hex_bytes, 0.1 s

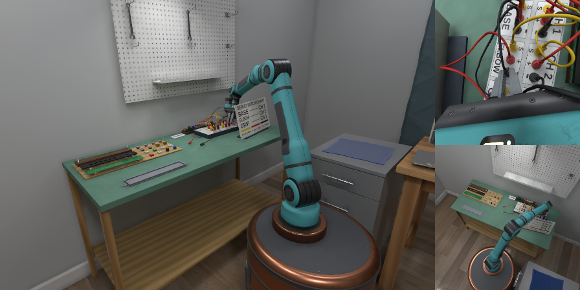R 76 444 1691, -23 84 -49, -91 -1 41, 10. Base. Camera 1252, -1 34 94, 100 2 0

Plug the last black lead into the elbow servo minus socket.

7EB80181C800800800FFE800800800
